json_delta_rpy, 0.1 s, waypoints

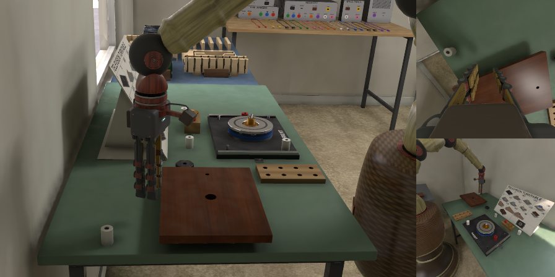R 641 340 91, 0 -1 -100, -2 -100 1, 38. Base. Camera 302 1187 577, 23 -89 -38, -96 -27 4

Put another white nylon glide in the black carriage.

{"arm": {"position": {"x": 35.4, "y": 69.8, "z": -4.3}, "rotation": {"roll": 0.5, "pitch": -0.1, "yaw": -0.4}}, "base": {"forward": 0.8, "left": -0.3, "turn_left": 0.0}}
